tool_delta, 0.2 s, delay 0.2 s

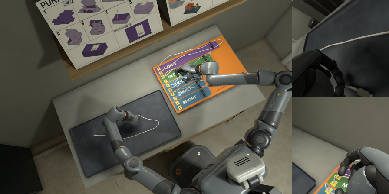R 141 1328 514, -38 87 -32, -65 0 76, 13, tips 17 26 107, 26 67 109, 6 44 75, -13 40 67. L -164 1492 295, -2 95 33, -88 -17 44, 0, tips 18 -38 108, 24 -50 109, 6 -45 63, -14 -43 56. Base. Camera 1508, -5 96 29, 100 5 0

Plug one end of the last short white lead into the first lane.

R500500500500500500501t500500500i501500500m500500500r500500500 L502499506t501493496i500506495m500500501r500501501
